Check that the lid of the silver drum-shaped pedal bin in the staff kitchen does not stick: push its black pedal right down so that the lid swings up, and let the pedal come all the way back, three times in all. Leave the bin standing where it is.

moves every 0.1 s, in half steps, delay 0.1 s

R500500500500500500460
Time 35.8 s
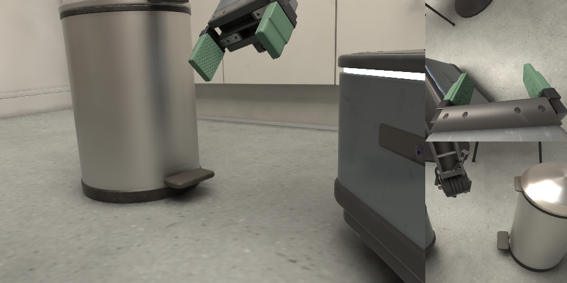C513 R506498367462562432426524563094e540385385

R498502504504500498460
R497506510508498495460
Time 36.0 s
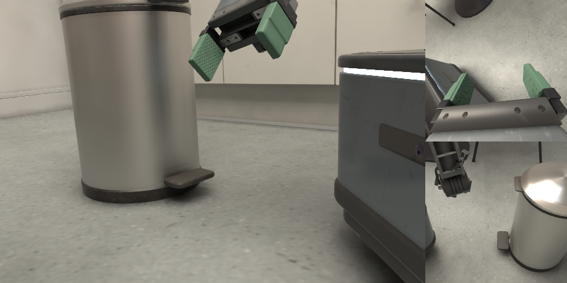C513 R506498367462563432427524563094e540385385

R494516521515494491500
R493526533527492486460
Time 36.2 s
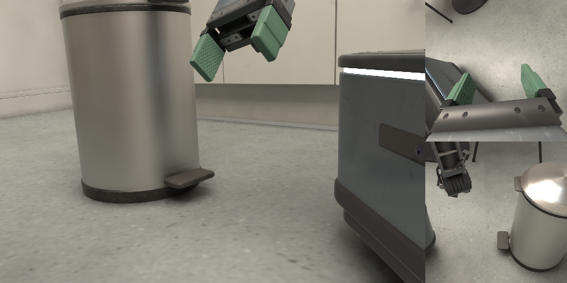C513 R505499368464566434426524563082e540385385

R488536545537492483460
R484542555545494480460
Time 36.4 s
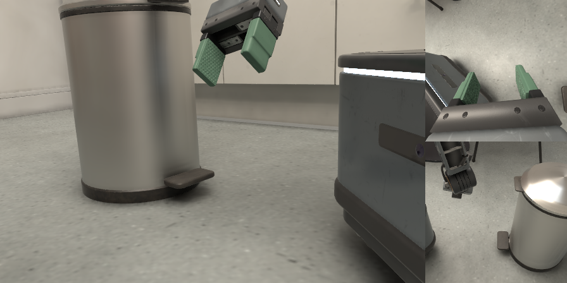C513 R504503372470575441426521564064e539385384

R481544562549496482460
R479544568553498484460
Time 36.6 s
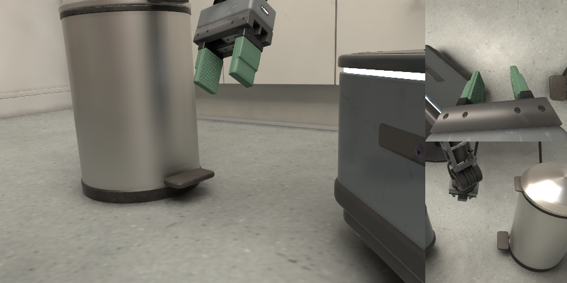C513 R502507379477586454426515565046e537385382

R478546570555500489460
R476546572554502494500
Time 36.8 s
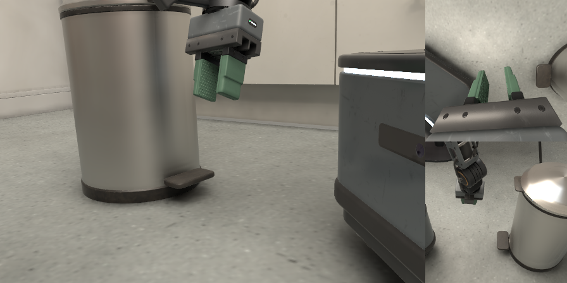C513 R500512386482594472426506567028e535386380

R474546576554504500500
R470546577553506508500
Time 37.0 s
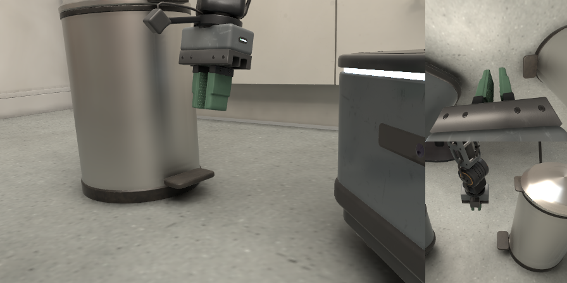C513 R497517394484598491427494568010e532389378

R477540564545506510500
R483526541529504510500
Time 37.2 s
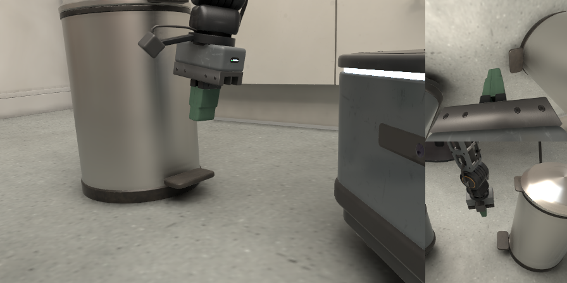C513 R493523403479597513429476566000e529396378

R486516527517502511500
R488514525515502511500
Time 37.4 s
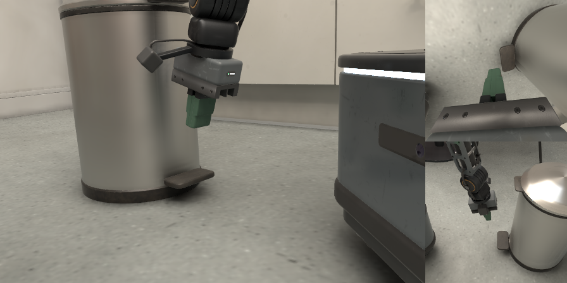C513 R492525406477595520431469565000e529398378

R492514525513502511500
R492514523513502509500
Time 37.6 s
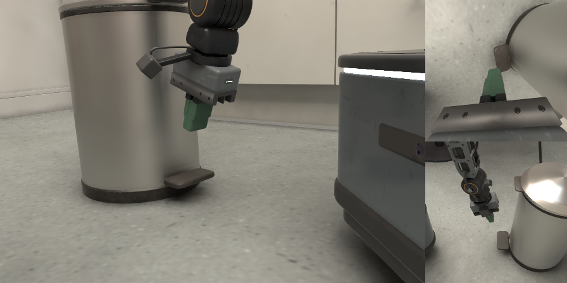C513 R491526408474594524432465564000e529400378

R488516527515504511500
R483524538522504518500
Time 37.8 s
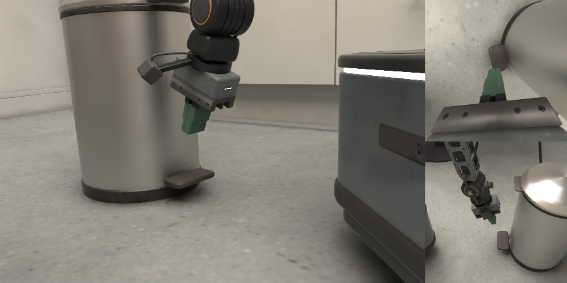C513 R489528412470591530435458563000e529403379

R480528546524504524500
R485522535518504521500
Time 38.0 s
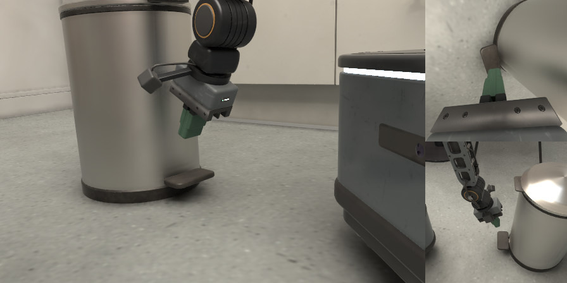C513 R488530415464586536438449560000e529406379

R490512521511502513500
R495504510
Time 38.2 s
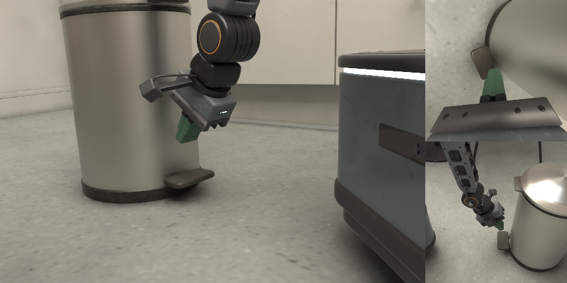C513 R486532419459581541443442558000e529411380

hold
R500500500
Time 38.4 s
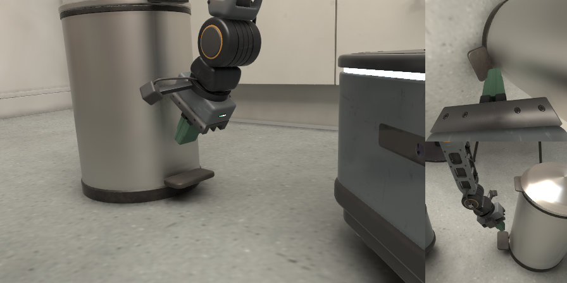C513 R486533420458580543444440557000e529413381

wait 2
R500502500
R502510504
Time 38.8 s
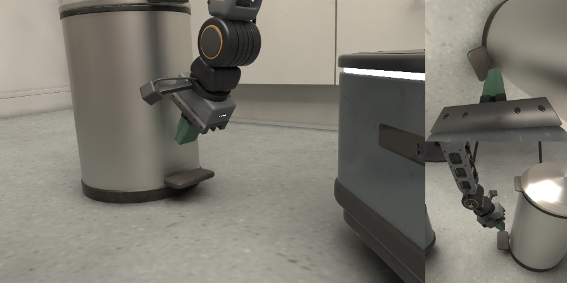C513 R486533420458580543444440557000e529413381

R503522508
R503536510
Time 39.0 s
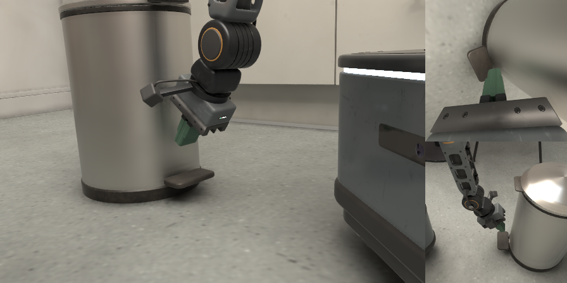C513 R486534420458580543444440557000e529414381

R501544512
R503546510
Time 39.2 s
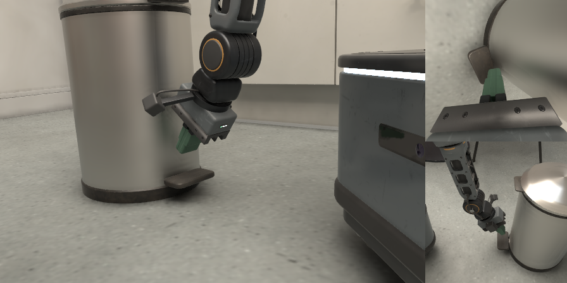C513 R486539421458580542444440557000e530418381

R503544508
R500538504
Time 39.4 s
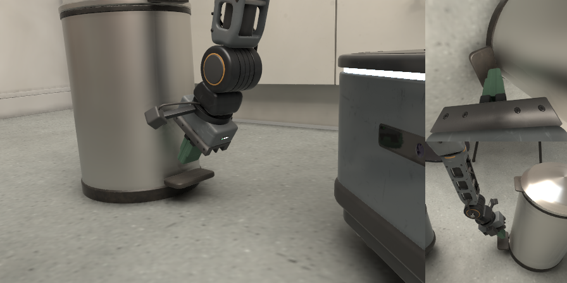C513 R486544422458580543444440557000e531423382

R500532502
R500528500
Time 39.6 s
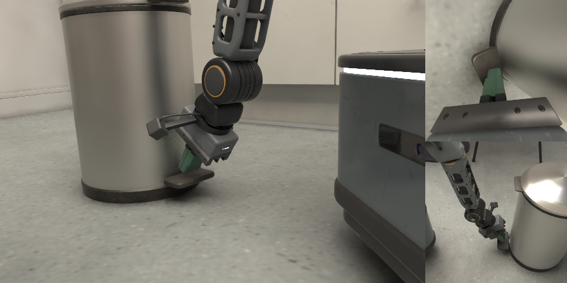C513 R486548423458580543444440557000e532428381

R502528498
R502532498
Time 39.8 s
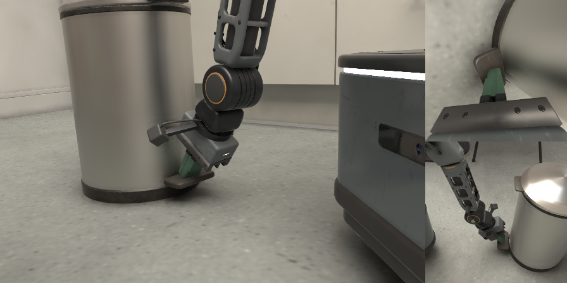C513 R486549423458580543444440557000e532431381

R504536498
R504534498
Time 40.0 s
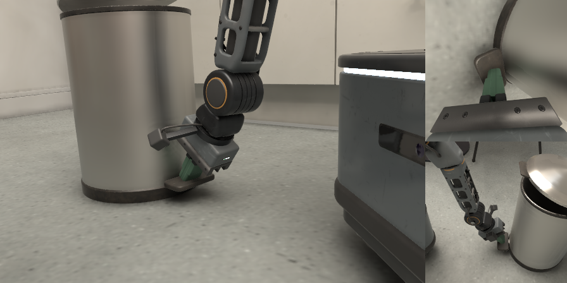C513 R486551423458580543444440557000e533433381

R504532498
R504530498
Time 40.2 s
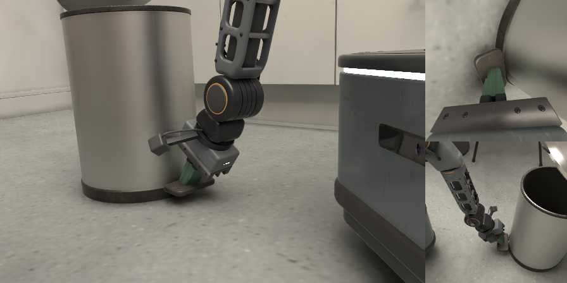C513 R486553423457580543444439557000e533435380

R504526496
R504524496
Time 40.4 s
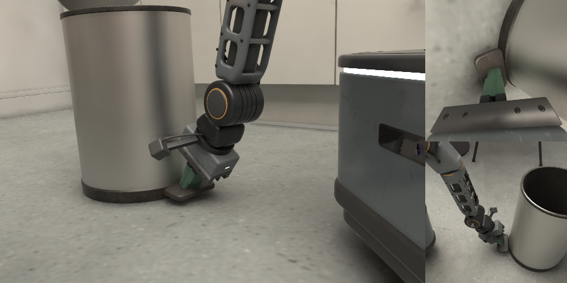C513 R486555423457580543444439557000e534437380

R506522496
hold
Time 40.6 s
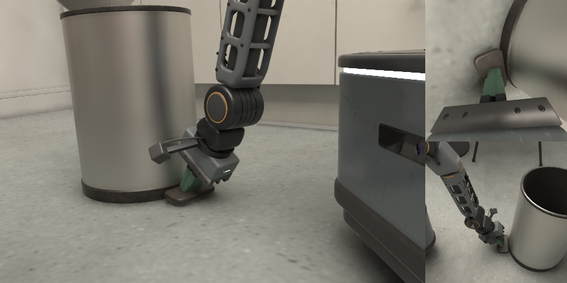C513 R486556423457579543444439557000e534439379

hold
R506504496
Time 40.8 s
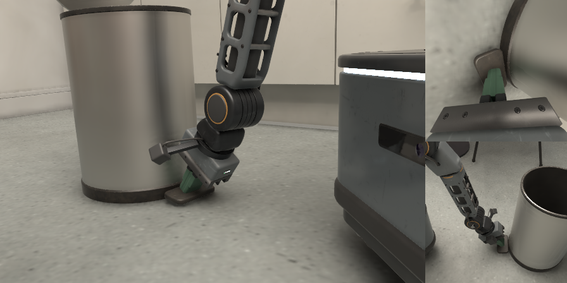C513 R486556423457579543444439557000e534440379

R506494496
R504484496
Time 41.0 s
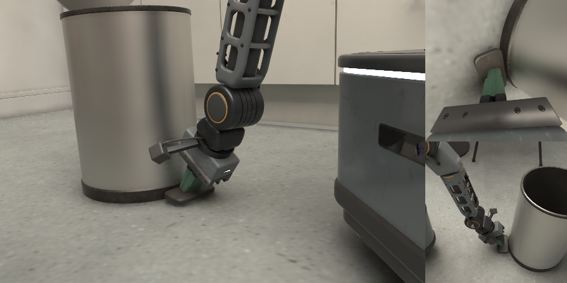C513 R486556423458580543444440557000e534439380

R500474500
R498472502
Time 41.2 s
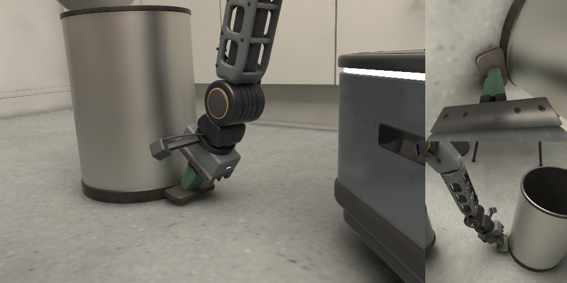C513 R487554422458580543444440557000e533437380

R498476502
R498482502
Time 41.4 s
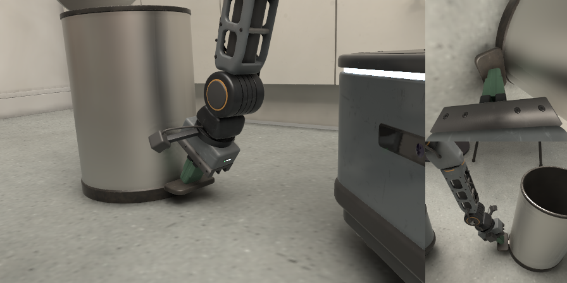C513 R487551423458580542444440557000e533433381

R498486500
R498488502
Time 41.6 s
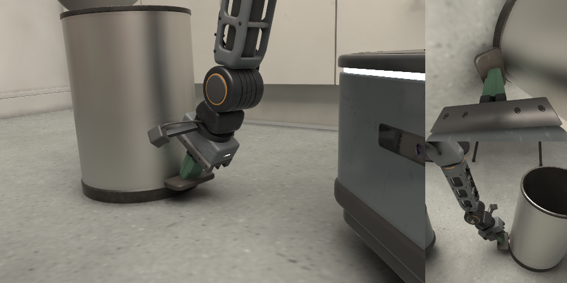C513 R487549423458580542444440557000e532431381

R500490500
R500492500
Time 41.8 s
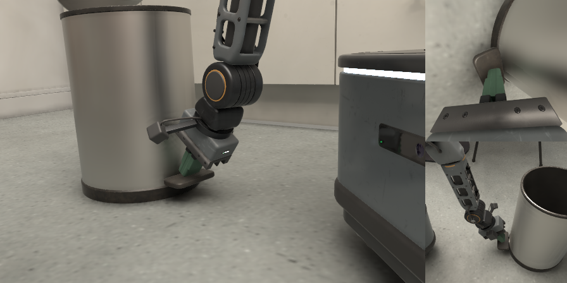C513 R487548423458580543444440557000e532430381

R498492500
R500494500
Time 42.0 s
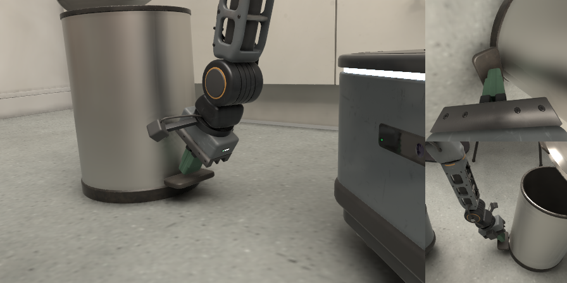C513 R486547423458580543444440557000e532429381

hold
hold
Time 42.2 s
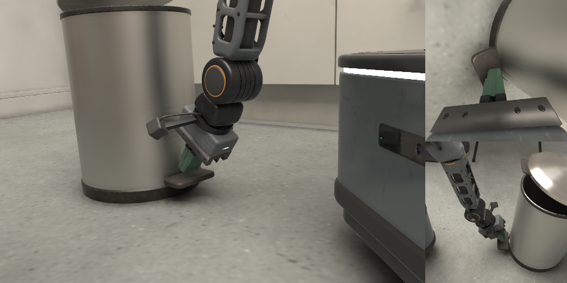C513 R486547423458580543444440557000e532428381

R500500500
hold
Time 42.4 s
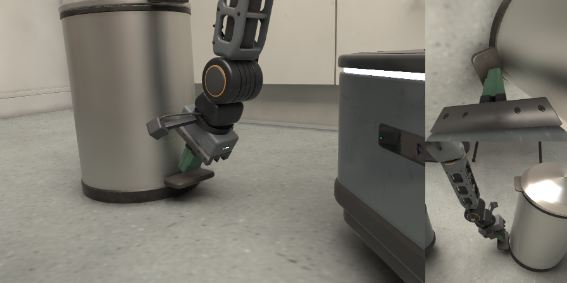C513 R486547423458580543444440557000e532428381

hold
R500510500
R500520500
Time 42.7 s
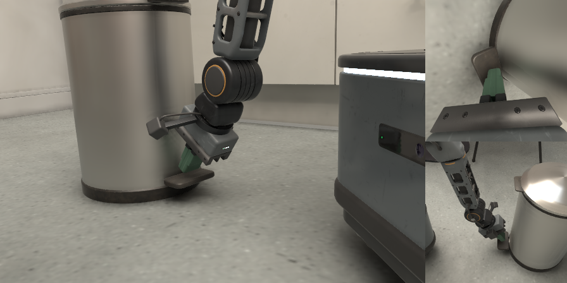C513 R486547423458580543444440557000e532428381

R502526500
R502524500
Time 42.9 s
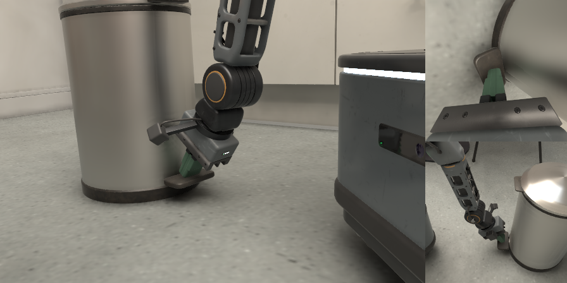C513 R487549423458580543444440557000e532430381

R502532500
R502536498
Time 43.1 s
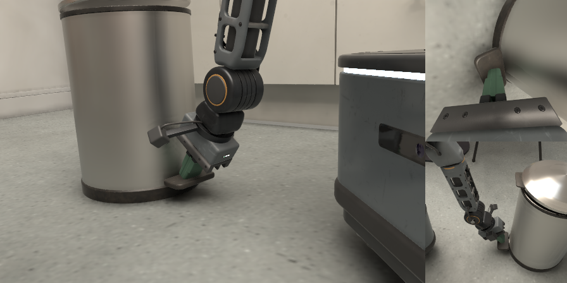C513 R487551423458580543444440557000e533433381

R502536498
R502532498
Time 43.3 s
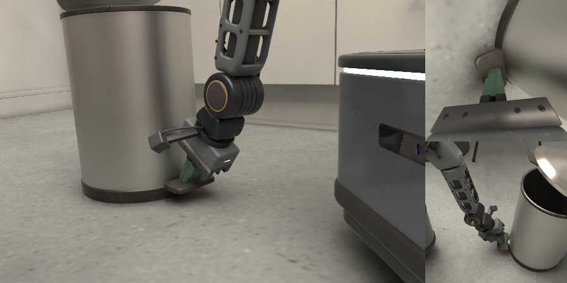C513 R487553423458580543444440557000e533435380

R504528498
R504526498
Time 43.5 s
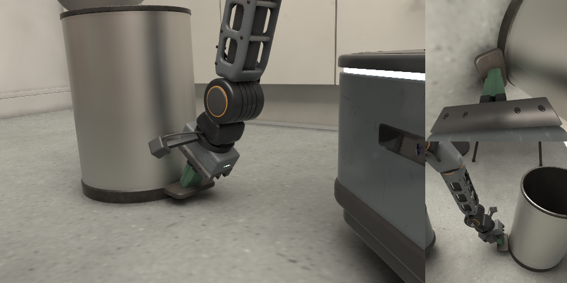C513 R487554423458580543444440557000e533436380

R504524498
R504522498
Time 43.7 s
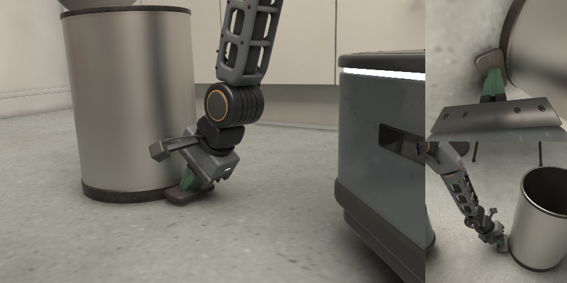C513 R486556423457580543444439557000e534438380

hold
hold
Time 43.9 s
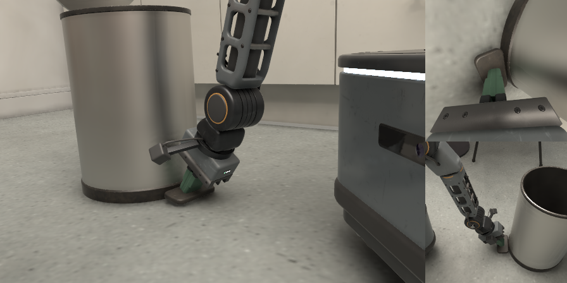C513 R486557423457580543444439557000e534439379

R504504496
R504494498
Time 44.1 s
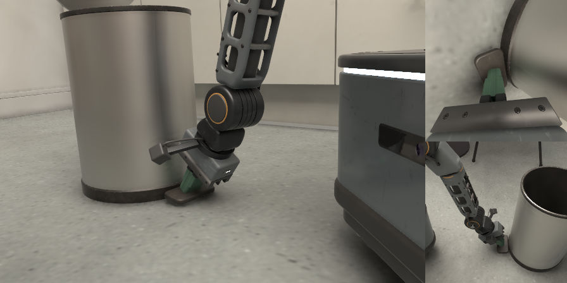C513 R486556423457580543444439557000e534439379

R504484498
R500474500
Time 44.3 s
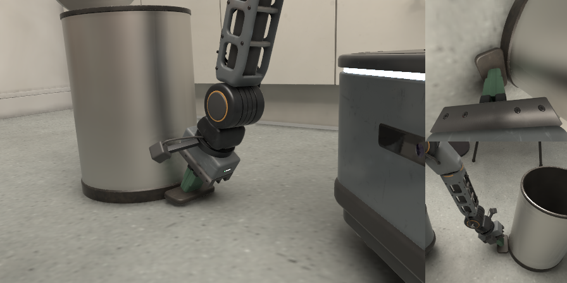C513 R487556423458580543444440557000e534438380

R498474502
R498476502
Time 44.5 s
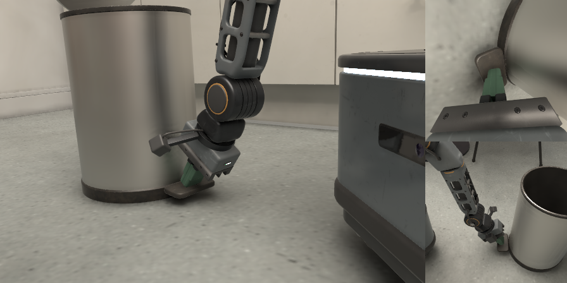C513 R487552423458580543444440557000e533435380

R498482502
R498484500
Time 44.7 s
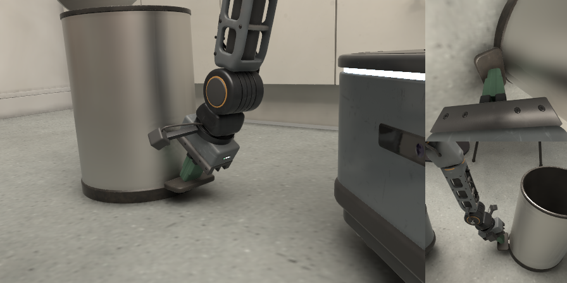C513 R487550423458580543444440557000e533432381

R500488500
R500490500
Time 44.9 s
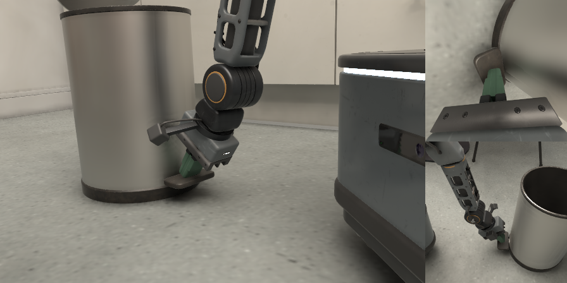C513 R486549423458580543444440557000e532430381

R500492502
R498492502
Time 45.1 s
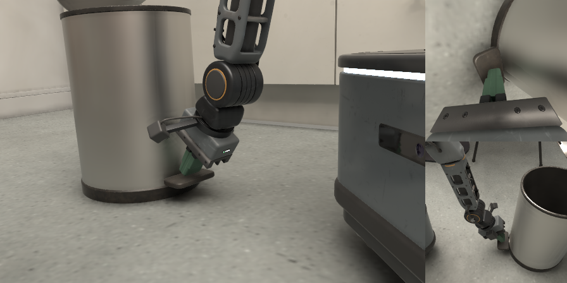C513 R487548423458580543444440557000e532429381

R500496500
R500498498
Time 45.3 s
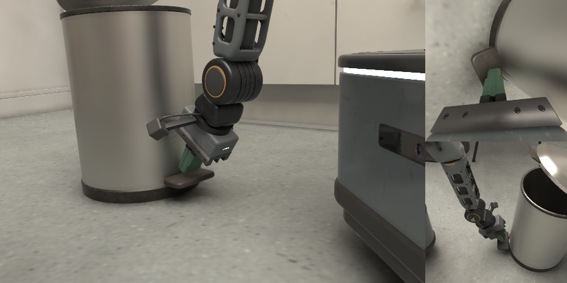C513 R486547423458580543444440557000e532428381

R500498500
hold
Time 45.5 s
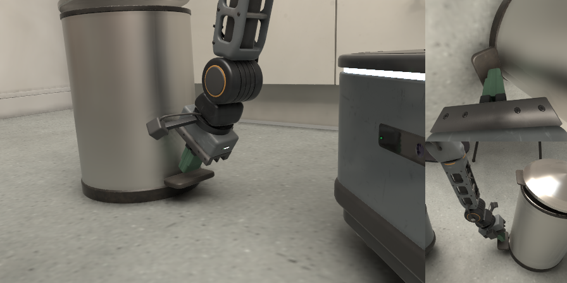C513 R486547423458580543444440557000e532428381

hold
hold
R500510500
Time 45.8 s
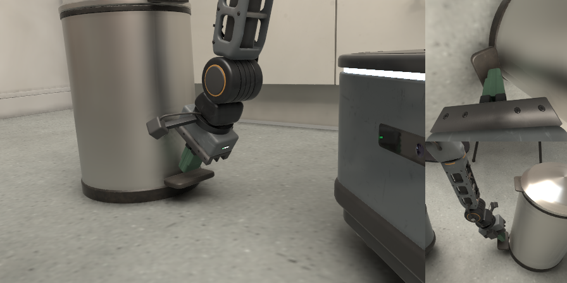C513 R486547423458580543444440557000e532428382

R500520500
R502526498
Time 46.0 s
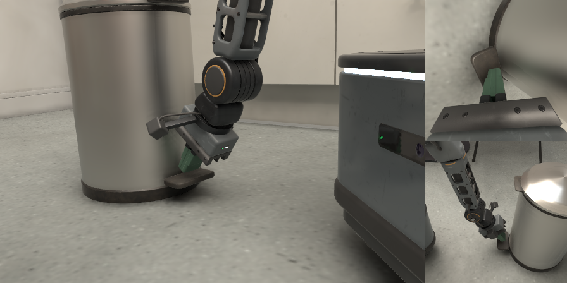C513 R486547423458580543444440557000e532429381

R502526498
R502532498
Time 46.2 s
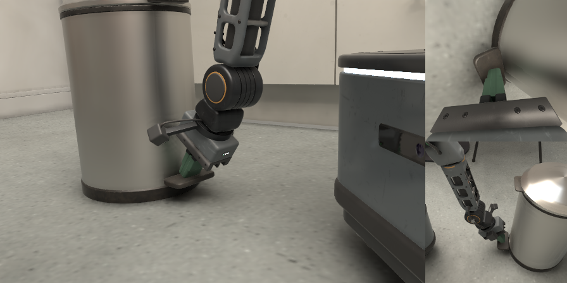C513 R487549423458580543444440557000e532431381

R502536498
R504536498
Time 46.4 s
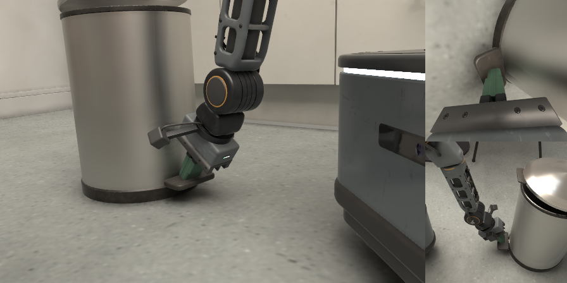C513 R487551423458580543444440557000e533434381

R504532498
R504530496
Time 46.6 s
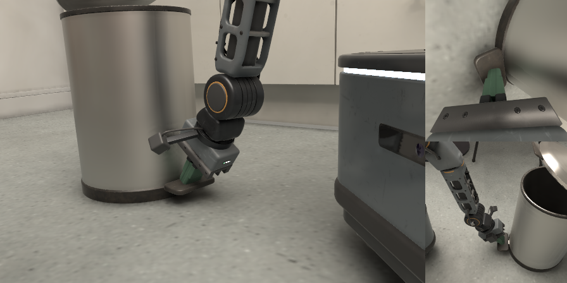C513 R487553423458580543444439557000e533435380

R504526496
R504524496
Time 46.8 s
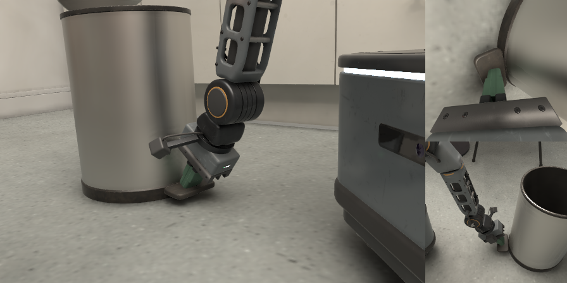C513 R486555423457580543444439557000e534437380

R504522496
hold
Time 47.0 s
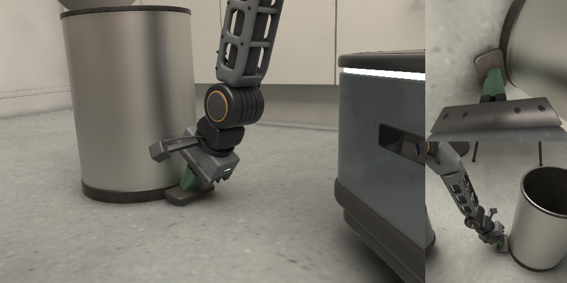C513 R486556423457579543444439557000e534439379

R506514496
hold
